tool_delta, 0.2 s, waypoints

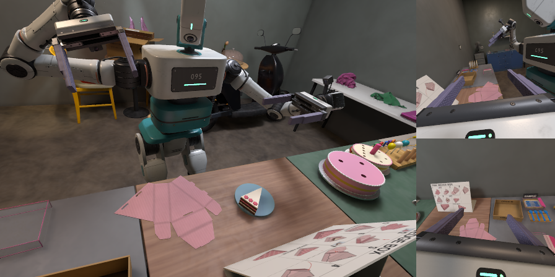R -220 173 461, 48 53 -70, -88 25 -40, 128. L 270 253 596, -92 9 -38, -38 0 93, 128. Base. Camera 581, 8 55 83, 99 -14 0

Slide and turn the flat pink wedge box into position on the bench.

R500500499500500500500 L500500500500500500500 B504500512
